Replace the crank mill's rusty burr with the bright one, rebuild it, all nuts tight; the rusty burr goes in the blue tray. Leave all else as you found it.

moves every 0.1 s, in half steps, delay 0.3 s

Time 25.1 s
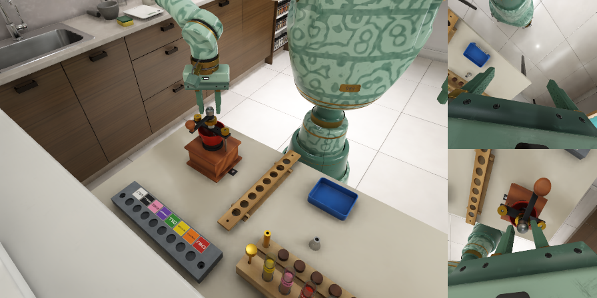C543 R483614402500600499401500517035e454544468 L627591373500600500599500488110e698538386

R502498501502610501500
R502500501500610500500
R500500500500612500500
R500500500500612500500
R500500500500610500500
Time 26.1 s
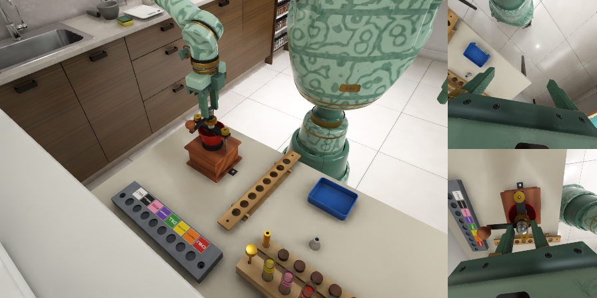C543 R482615402500600500564500577035e454544468 L627591373500600500599500488110e698538386

R500498500501610498500
R500500500501612498500
R500500500500612500500
R502500501500612500500
R502500501500608500500
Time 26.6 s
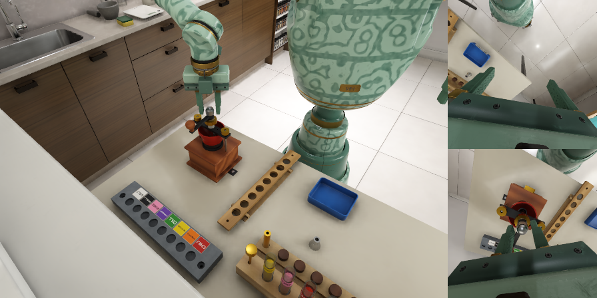C543 R482615402500600500597500474035e454545467 L627591373500600500599500488110e698538386

R502500501500610500500
R500500500500610500500
R500498500500586500465
R500498500500542500500
hold
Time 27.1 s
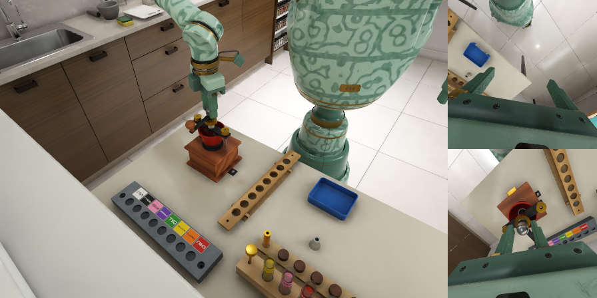C543 R482615402500600500526500403035e454544467 L627591373500600500599500488110e698538386

hold
R500498503500474500500
R500498503500430500500
R500496503500400500500
R500496503500390500500
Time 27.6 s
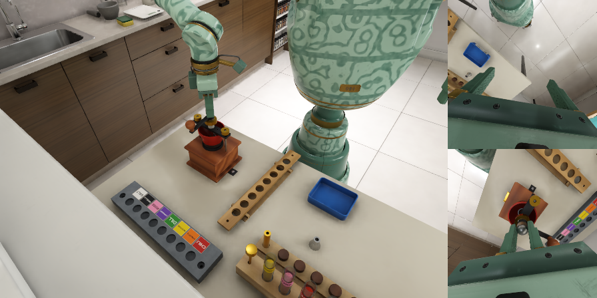C543 R482615402500600500515500401023e454544467 L627591372500600501599500488110e698538386

R502496501500388500500
R502494501500388500500
R502494501500390500500
R502492501500390500500
R502492501500390500500
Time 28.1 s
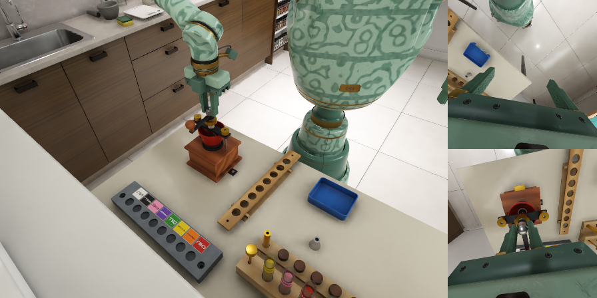C543 R482615402500600500587500450023e454544467 L627591373500600500599500488110e698538386

R502492501500390500500
R502492501500390500500
R502492501500390500500
R502492501498390499500
R502492501498390499500
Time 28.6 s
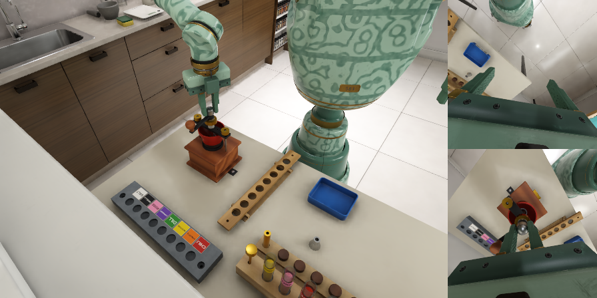C543 R482615402500600500581500558023e454545467 L627591372500600500599500488110e698538386

R502492501500388500500
R503492502500390500500
R503492502500390500500
R503492502500390500500
R503492502500388500500
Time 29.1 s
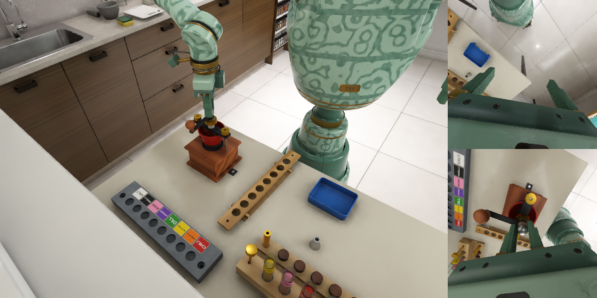C543 R482615402500600500491500600023e454544468 L627591372500600501599500488110e698538386

R503492502498390499500
R503492502498390499500
R503492502500390500500
R502492504500388500500
R500498503500388500500
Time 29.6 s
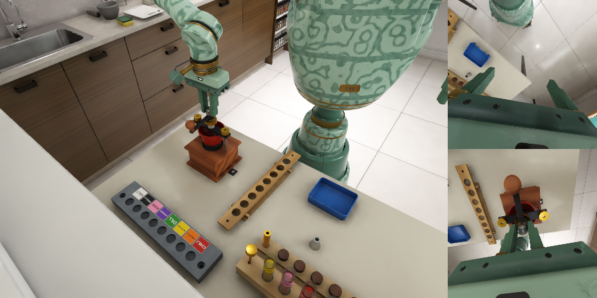C543 R482615402500600500414501551023e454544468 L627591372500600501599500488110e698538386

R500500503500414500500
R502500501500458500500
hold
hold
hold
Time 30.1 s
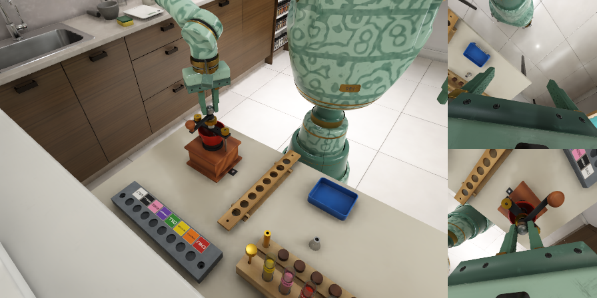C543 R482614402500600500407500463023e454544468 L627591372500600501599500488110e698538386

R500482503500502500500
R496466505500508500500e501488508
R479466511500530500500
R457478520500556500500
R438498528500576500500
R429520534500586500500
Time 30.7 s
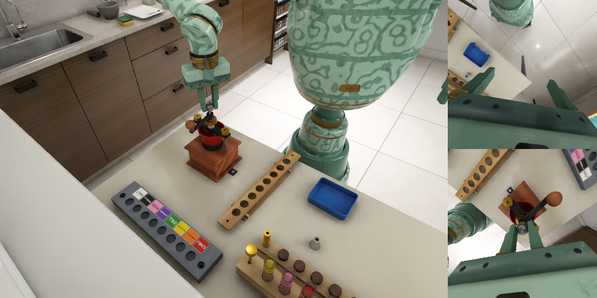C543 R482610403500600499405500468023e454540470 L627591373500600501599500488110e698539386

R429538534500592500500
R435552528500592500500
R443566525500592500500
R454572520499590502500
R462578516502592501500
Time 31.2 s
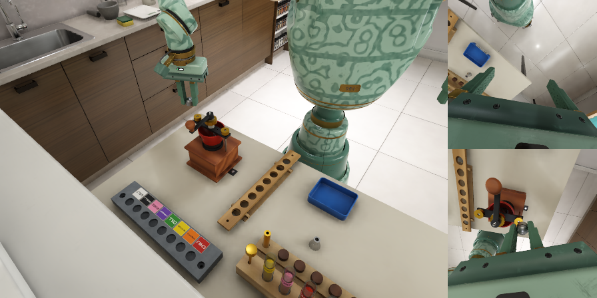C543 R466613410501600500406501534023e457529476 L627591373500600500599500488110e698538386

R469582514502590501500
R477586510500590500500
R484588508499592502500
R488586506499590502500
R492584504500586500500
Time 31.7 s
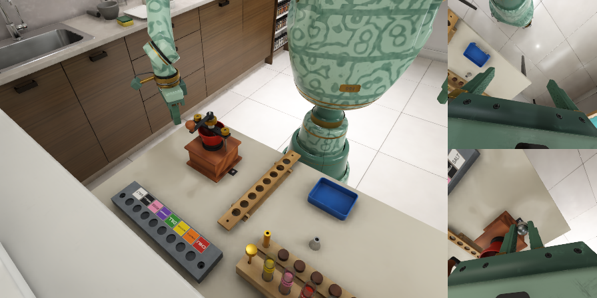C543 R454634416500600500466500594023e455534473 L627591373500600500599500488110e698539386

R496574502500568500500
R500564503500550500500
R502546501500526500500
R501534498
R500516500
